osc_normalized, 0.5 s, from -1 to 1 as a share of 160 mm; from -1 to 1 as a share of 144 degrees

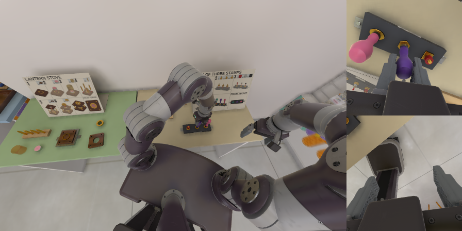R 295 -272 276, 1 0 -100, 0 -100 0, 94. L 384 -26 103, 0 0 -100, -64 77 0, 27. Base. Camera 4 21 784, 47 17 -87, 33 -94 0

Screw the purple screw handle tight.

[0.000, 0.000, 0.000, 0.000, 0.000, 0.000, -1.00, 0.002, -0.001, -0.003, 0.000, -0.001, -0.358, 0.10, 0.000, 0.000, 0.000]
